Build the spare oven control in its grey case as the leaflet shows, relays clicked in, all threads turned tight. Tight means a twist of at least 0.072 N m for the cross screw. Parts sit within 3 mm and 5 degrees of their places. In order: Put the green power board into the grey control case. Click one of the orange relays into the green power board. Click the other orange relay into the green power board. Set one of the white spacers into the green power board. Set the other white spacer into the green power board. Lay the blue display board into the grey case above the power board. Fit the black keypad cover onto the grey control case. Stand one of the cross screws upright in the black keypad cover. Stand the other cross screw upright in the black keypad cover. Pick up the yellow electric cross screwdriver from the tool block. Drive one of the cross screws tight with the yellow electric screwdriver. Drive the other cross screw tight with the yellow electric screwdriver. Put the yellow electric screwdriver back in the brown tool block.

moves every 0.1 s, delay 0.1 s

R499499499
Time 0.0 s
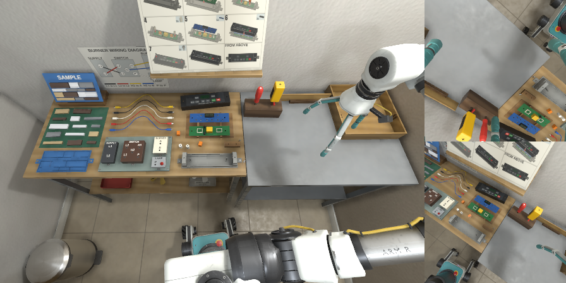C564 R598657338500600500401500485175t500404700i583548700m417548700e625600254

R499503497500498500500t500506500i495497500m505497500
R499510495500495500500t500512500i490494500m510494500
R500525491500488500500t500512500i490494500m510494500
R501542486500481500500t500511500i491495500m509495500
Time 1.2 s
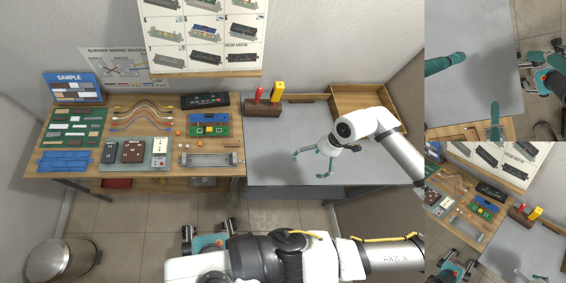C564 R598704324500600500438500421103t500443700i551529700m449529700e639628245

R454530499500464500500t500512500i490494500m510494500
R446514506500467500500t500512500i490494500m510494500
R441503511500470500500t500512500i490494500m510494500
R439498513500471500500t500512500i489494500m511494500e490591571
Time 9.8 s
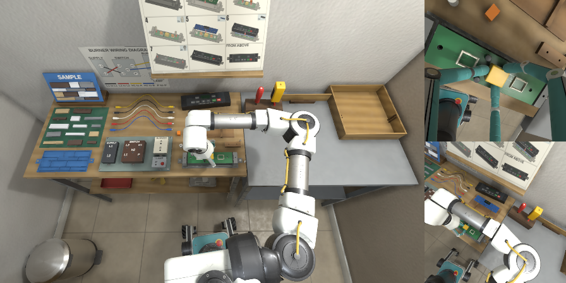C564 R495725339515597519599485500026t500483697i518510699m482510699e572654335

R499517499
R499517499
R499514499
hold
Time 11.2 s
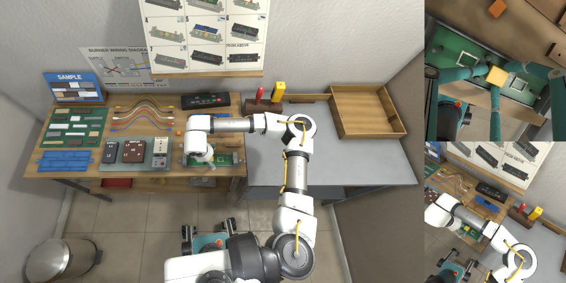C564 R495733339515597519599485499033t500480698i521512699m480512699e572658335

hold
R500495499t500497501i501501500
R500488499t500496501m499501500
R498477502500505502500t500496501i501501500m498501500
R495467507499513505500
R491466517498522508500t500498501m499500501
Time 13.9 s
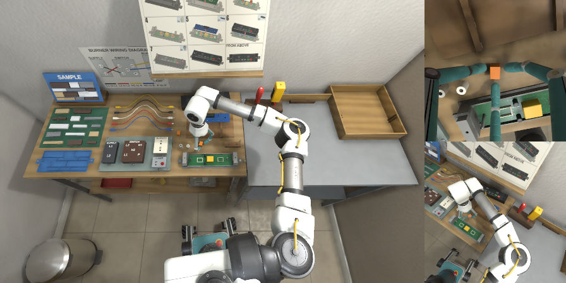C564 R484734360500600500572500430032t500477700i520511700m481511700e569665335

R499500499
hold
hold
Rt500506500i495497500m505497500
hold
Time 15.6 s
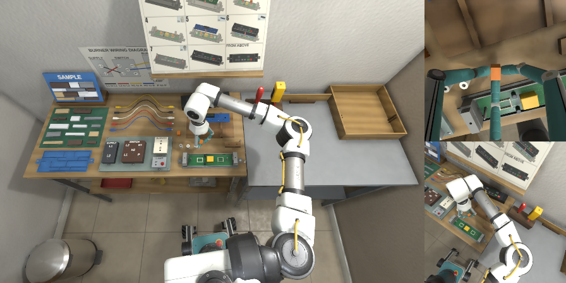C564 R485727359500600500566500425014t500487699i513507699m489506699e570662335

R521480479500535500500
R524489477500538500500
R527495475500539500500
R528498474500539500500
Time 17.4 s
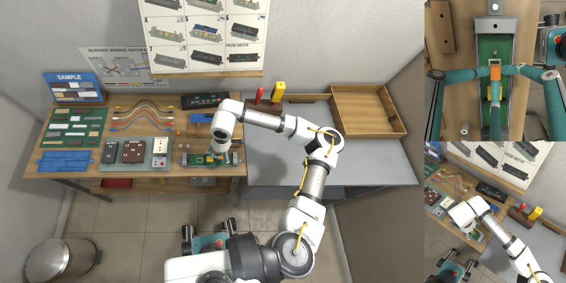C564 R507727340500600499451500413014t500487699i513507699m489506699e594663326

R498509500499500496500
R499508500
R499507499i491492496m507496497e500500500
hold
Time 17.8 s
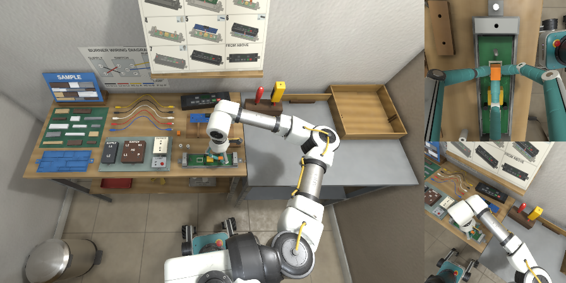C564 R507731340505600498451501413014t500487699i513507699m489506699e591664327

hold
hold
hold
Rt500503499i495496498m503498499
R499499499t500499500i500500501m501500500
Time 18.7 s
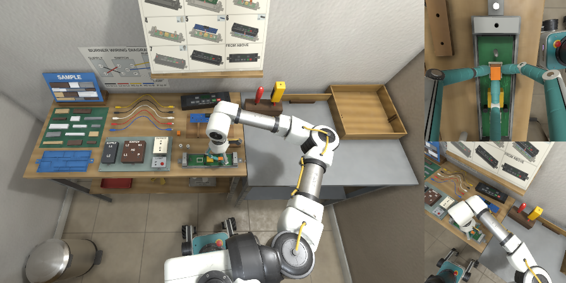C564 R507732340505600498451501413018t500484699i514508700m488507699e591663327

Ri502501500m497502500
Rt500498500m497502500
R499497499
R500493499t500499500m498501500
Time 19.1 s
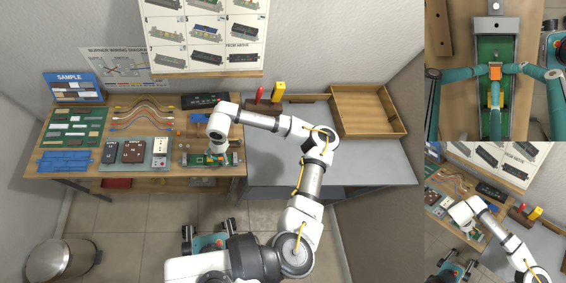C564 R507732340505600498451501413024t500481699i516509699m484509699e591663327

R501489499501501501500
R503487498502501504500
R503489497502500505500
hold
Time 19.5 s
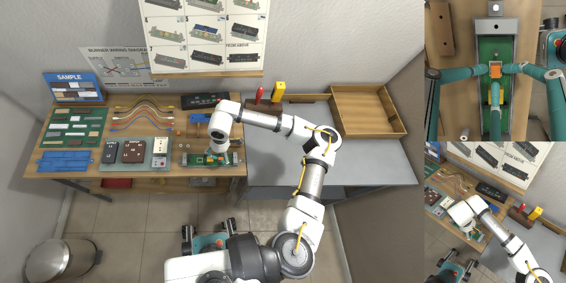C564 R508729340502600500451501413026t500480699i516509699m483510699e594662326

R500496498
hold
hold
Rt500504500i496498500m503498500
hold
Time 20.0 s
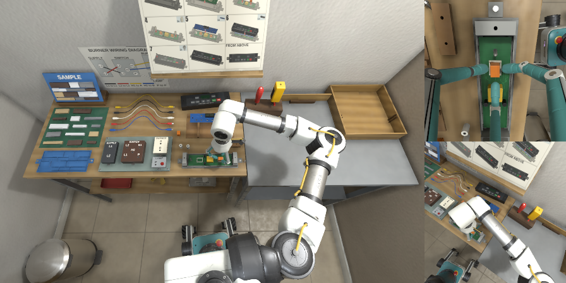C564 R508728340500600500451500413026t500480699i516509699m483510699e595662325

Rt500504500i496498500
Rt500504500i496498500m503498500
Rt500504500i496498500
Rt500504500i496498500m503498500
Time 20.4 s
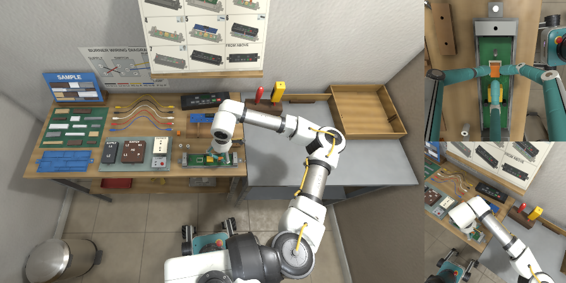C564 R508728340500600500451500413016t500486699i512507699m486508699e595662325

Rt500504500i496497500m503498500
Rt500504500i496497500m503498500
Rt500504500i496498500m503498500
Rt500504500i496498500m503498500
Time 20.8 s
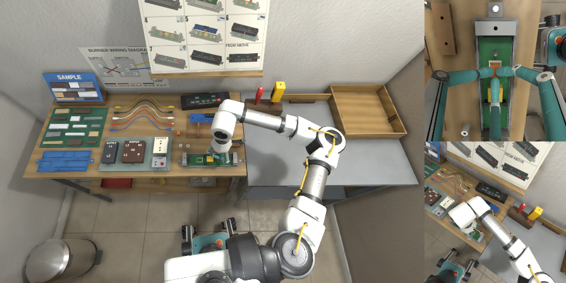C564 R508728340500600500451500413005t500491699i506503699m490505699e595662325

Rt500504500m503498501
Rt500504500m503498501
Rm504498500
Rt500503499i495497498m504498498
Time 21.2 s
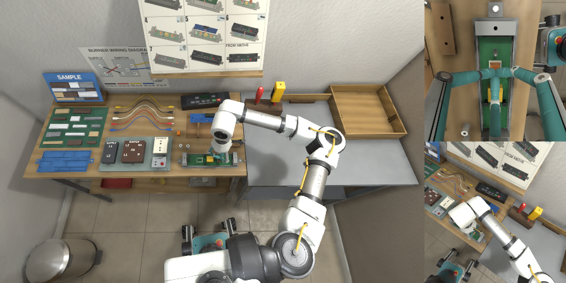C564 R508728340500600500451500413000t500495700i505504700m493504700e595662325

Rt500506498i492495497m507496497
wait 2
R499502499i493495497
R499506499
R499509499
R499511499
R500514499t500509496i488492495m511494495
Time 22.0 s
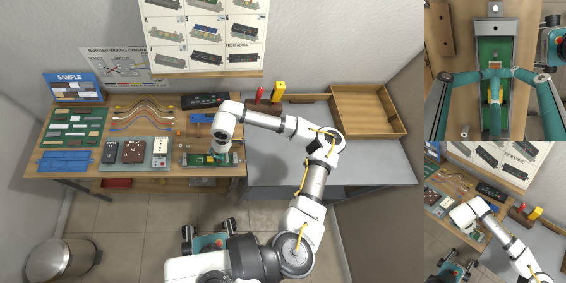C564 R508729340500600500451500413000t500495700i504503700m494503700e595663326

R500516500t500511496i486491494m513493494
R500516500
hold
hold
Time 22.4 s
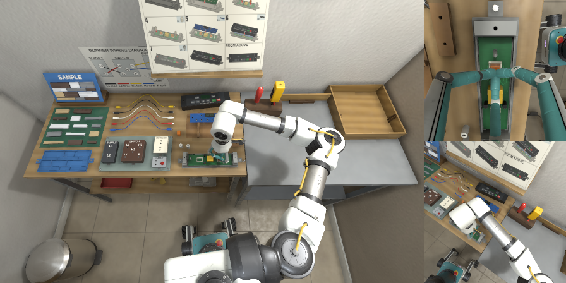C564 R508730341500600501451501413000t500496699i504504699m495503699e595663327

R499508499
R499500500t500503498i493494497m506496497
R494487503500499500500t500491500i506502500m494503500
R487475508501496501500t500483501i515507501m487507501
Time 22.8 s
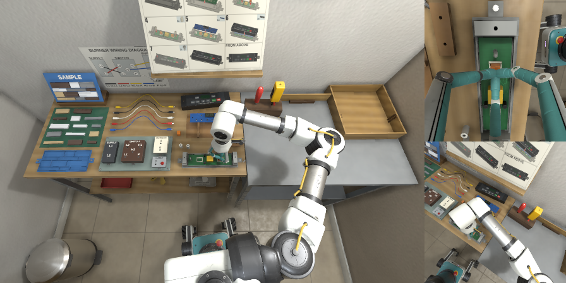C564 R508729341500600500451500413000t500496699i504504699m495503699e595663326

R471470517503492502500t500484501i515508501m487508501
R456476526505488502500
R445487534506486502500i503502500
R441494539507485502500
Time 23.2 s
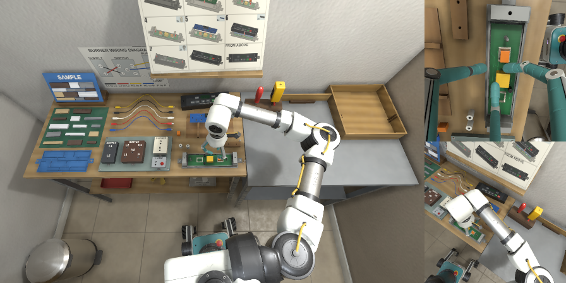C564 R500722345498600502458502409031t500478699i519511700m482510699e588660329

R440498539507485503500
R441499540508484503500
R441499539508484503500
R441500539509485502500
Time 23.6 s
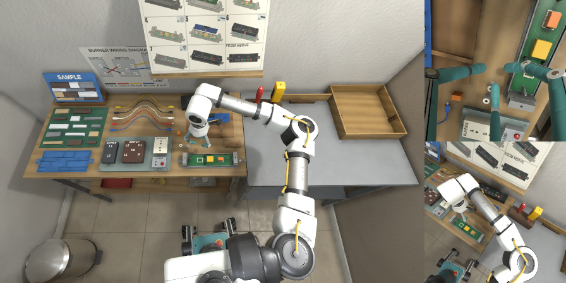C564 R478721360494599510476508403032t500477699i519511700m481511699e567659336

R445507536508486502500
R451514532508487502500
R464518523507489501500
R477516515505492501500
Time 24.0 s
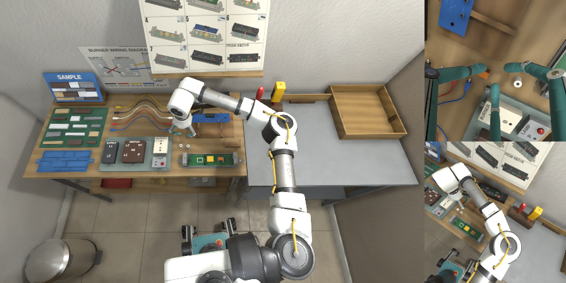C564 R462723372491598516490515402032t500477699i519511700m481511699e555659338

R488510507
hold
hold
hold
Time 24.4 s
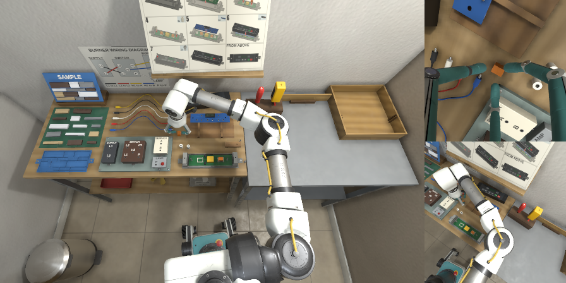C564 R457727376489598519497519402032t500477699i519511700m481511699e550661338

hold
R499503499501498500500
R498507499501497499500
R497513499501495499500
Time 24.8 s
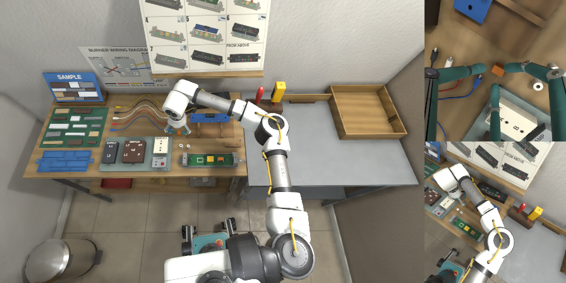C564 R456728376489597519499519402032t500477699i519511700m481511699e550661338

R496517499501495499500
R497517499
R498514499
hold
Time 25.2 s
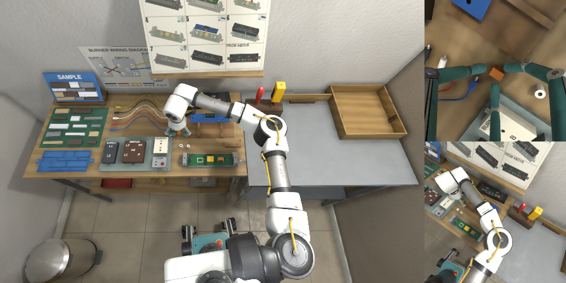C564 R456733376489597520503520402032t500477699i519511700m481511699e550663338

R499503499
hold
hold
Rt500505500i496497500m505497500
Rt500510500m509495500
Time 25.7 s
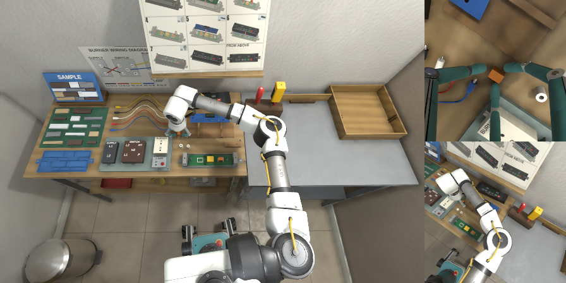C564 R455735376489597520503520402032t500477699i519511700m481511699e550664338

Rt500505500i496497500m504498500
Rt500505500i495498500m504498500
Ri495498500
Rt500504498i496498498m505497498
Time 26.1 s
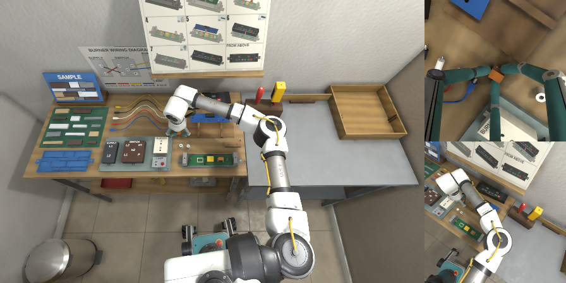C564 R455735376489597520503520402017t500486700i514508700m487507700e550664338

Rt500507497i491495496m510494496
Rt500510496i487492494m515492494
R500496499m514493495
R500489499t500505499i491496497m509496497
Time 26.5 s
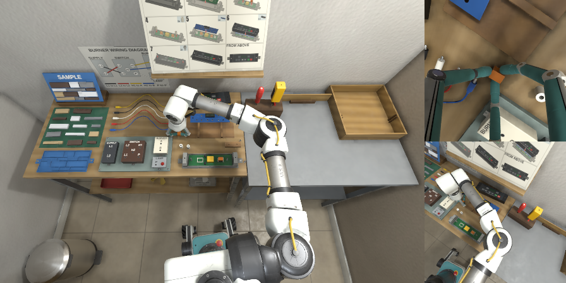C564 R456735376489597520503520402014t500488698i513507699m489506699e550664338

R501479496500496500500
R504470492499490499500
R509467486499482498500
R514469481498475497500
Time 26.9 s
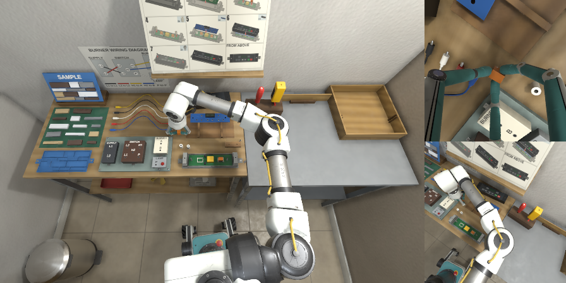C564 R456728375488598518510520402014t500488699i513507699m489506699e551662338

R518477477498470497500
R520486473498467497500
R522493470498466497500
R523497468498465498500
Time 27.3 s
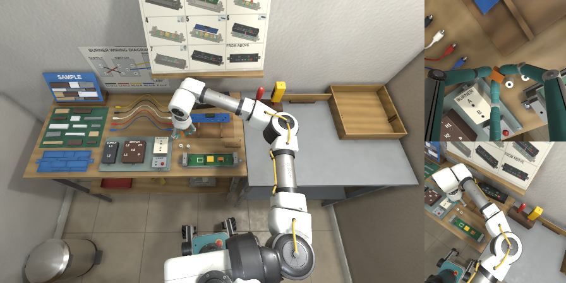C564 R462721367486598512542517411014t500488699i513507699m489506699e558659338

R523498468498465499500e530502495
R523499468498465500500
R523499468498465500500
R523499468498466501500
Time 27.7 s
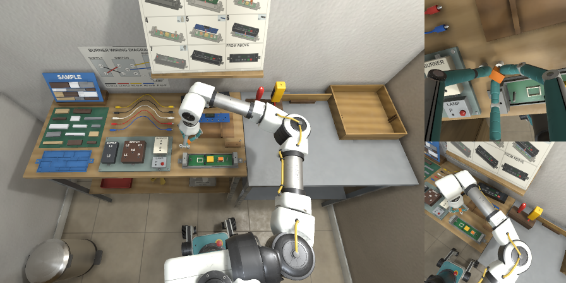C564 R470721356483599504574515435014t500488699i513507699m489506699e567659336

R523501469499466501500
R522504470499466502500
R520509472499466503500
R518514476499468504500
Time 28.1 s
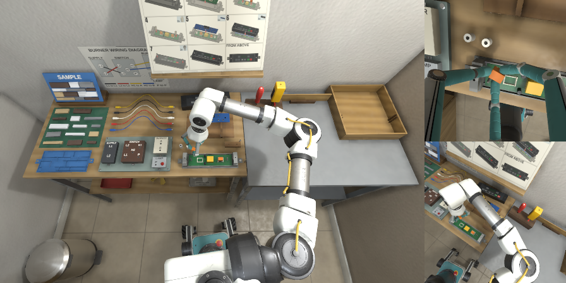C564 R478722346482598496593516468014t500488699i513507699m489506699e577661334

R514517481499473503500
R509514487500480503500
R505509491500487501500
R502504495
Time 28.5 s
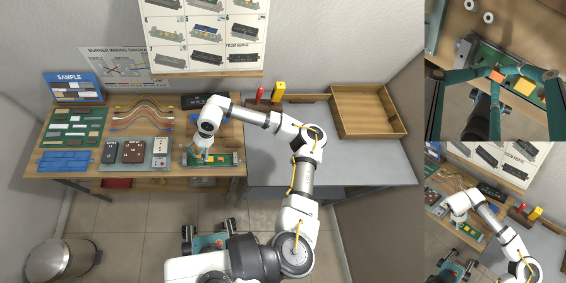C564 R482727340480597490598520497014t500488699i513507699m489506699e583666331

hold
hold
hold
R498502499501501498500
R497505499501501496500
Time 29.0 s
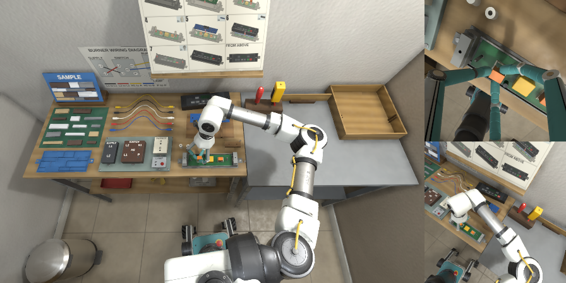C564 R483728339480597489598520500014t500488699i513507699m489506699e583667330

R497508499502501495500
R497508499501501495500i491497497m510496496
R498508499
R499506499
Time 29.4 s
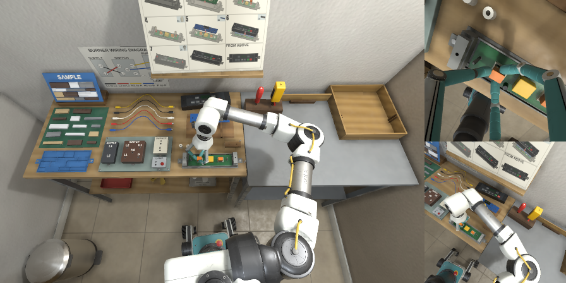C564 R482730339485598491599515499014t500488699i513507699m489506699e581667331

R499504499
hold
R499500499501500500500
hold
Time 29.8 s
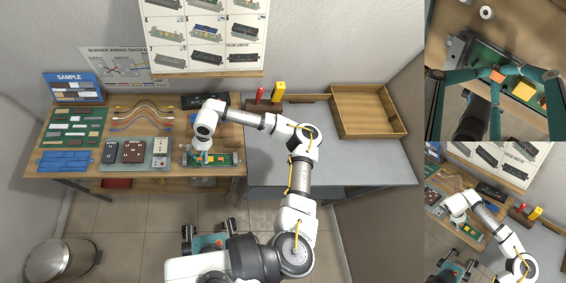C564 R482732339486599491599514499014t500488699i513508699m489507699e580667332

hold
hold
Rt500502499i495498498m505498498
Rt500499500i500500501m501500500
Ri501500500m499500500
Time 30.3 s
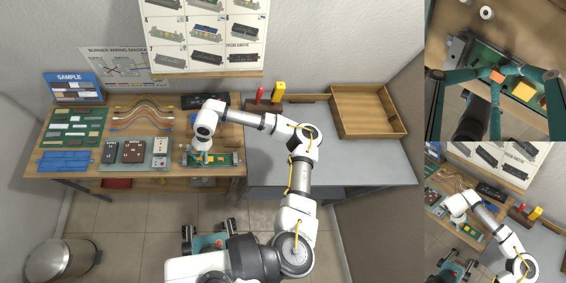C564 R482732339486599491599514499015t500488699i513508699m488507699e580667332

Rt500498500i502501500m499501500
Rt500498500m498501500
Rt500497500i502502500m498501500
Ri501501500m498501500
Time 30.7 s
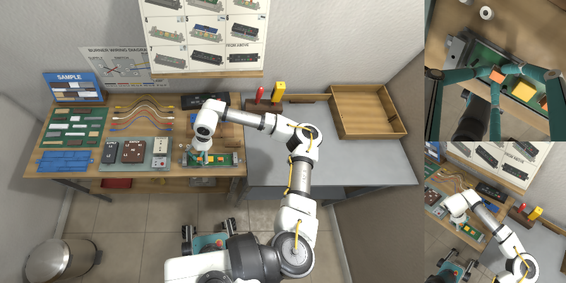C564 R482732339486599492599514499021t500485699i516509699m485508699e580667332

Rt500497500m498501500
R500497498t500497500i501500500m498501500
R500493498
R499489498501500497500
R499488498504500493500t500499501
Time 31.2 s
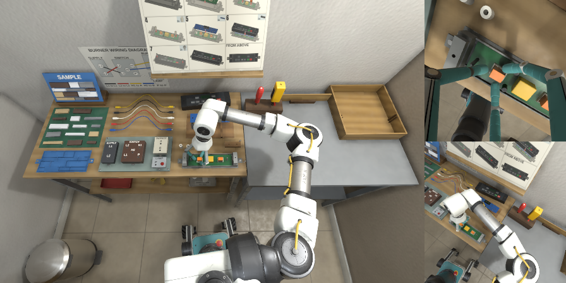C564 R483731339486599492599514499026t500481699i517510699m483510699e580667332

R498489498506500490500
R497492497507500489500
R498494498506500491500
R499497498
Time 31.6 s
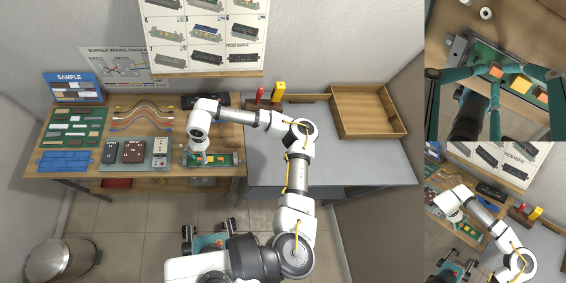C564 R483728339496600498600504500027t500480700i517510699m483510699e575662334

R499498499502500497500
R500499499
hold
hold
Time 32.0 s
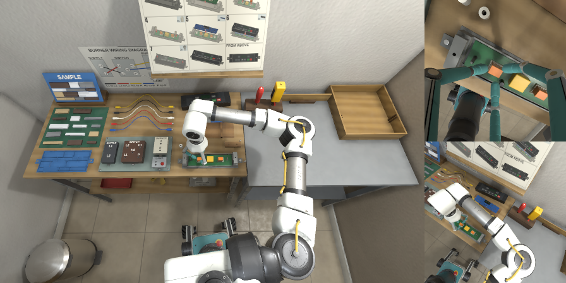C564 R483728339500600500600500500027t500480700i517510699m483510699e572661335

Rt500506500i496498500m504498500
hold
Rt500506500i496498500m504498500
Rt500506500i496498500m504498500
Rt500506500i496498500m504498500
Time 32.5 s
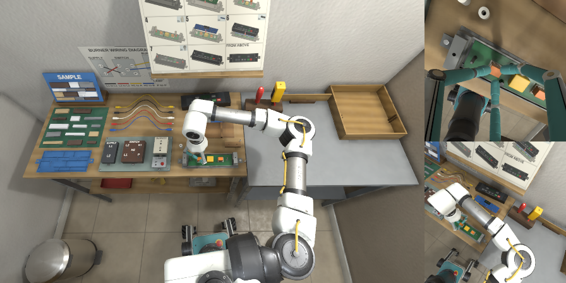C564 R483728339500600500600500500017t500486700i513508699m487508699e572660335

Rt500506500i496498500m504498500
Rt500506500i496498500m504498500
Rt500505500i496498500m504498500
Ri496498500m504498500
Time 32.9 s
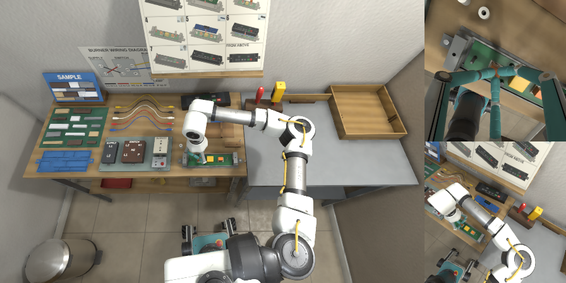C564 R483728339500600500600500500004t500494700i508505699m492505699e572660335

Ri496497500m504497500
Ri496497500m504497500
Rt500505498i497497498m504497498
Rt500507497i494496497m506496497
Rm506496497
Rt500506498
hold
R499500499
R499502499
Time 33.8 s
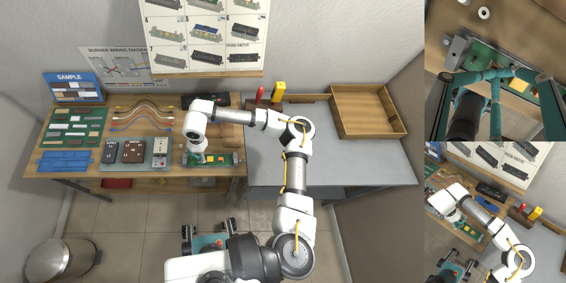C564 R483728339500600500600500500000t500496700i506504700m495504700e572660335

R499506499
R499509499
R500510499t500505498
R500513499t500509497i490493496m510493496
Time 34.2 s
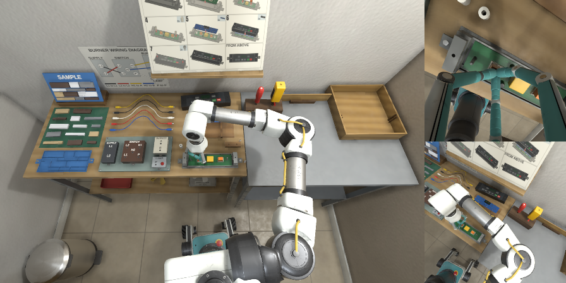C564 R483729340500600500600500500000t500497700i505504699m495504699e571661335

R500516499t500511496i487492495m513491495
hold
hold
hold
